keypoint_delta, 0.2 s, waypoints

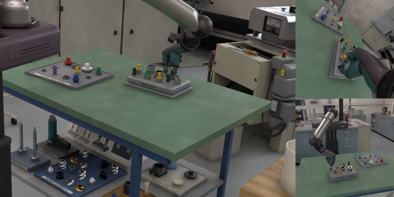R 118 537 1664, -3 100 2, -61 -3 79, 3, tips 15 33 124, 16 58 125, 7 45 63, -10 43 56, -22 41 51. Base. Camera 621, 3 36 93, 100 -7 0

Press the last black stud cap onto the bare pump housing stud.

R500510500498500503504500496t501512496i502489496m500500501r500500500l500500500 B500500500
